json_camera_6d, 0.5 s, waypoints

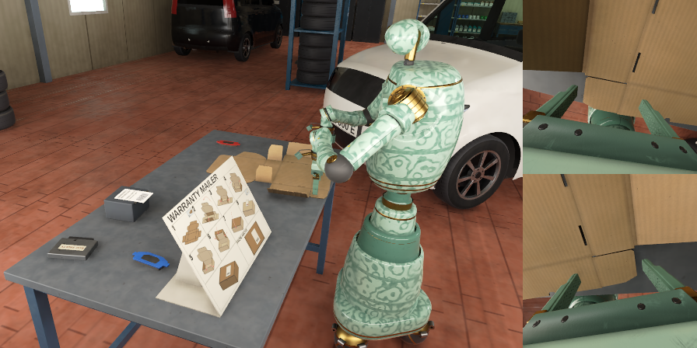R 302 -84 1926, -5 93 37, 22 -35 91, 110. L 230 44 1648, -1 88 47, 23 -46 86, 110. Base. Camera 1571, 4 -90 -43
{"right": {"position": [0.302, -0.084, 1.926], "rotation": [-0.975, -0.125, 0.185, 0.218, -0.354, 0.909], "gripper": 0.110}, "left": {"position": [0.230, 0.044, 1.648], "rotation": [-0.973, -0.121, 0.194, 0.229, -0.459, 0.858], "gripper": 0.110}, "base": [0.000, 0.000, 0.000]}

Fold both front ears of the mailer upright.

{"right": {"position": [0.298, -0.059, 1.936], "rotation": [-0.975, -0.126, 0.184, 0.218, -0.354, 0.910], "gripper": 0.110}, "left": {"position": [0.229, 0.067, 1.662], "rotation": [-0.973, -0.121, 0.194, 0.229, -0.460, 0.858], "gripper": 0.110}, "base": [0.000, 0.000, 0.000]}
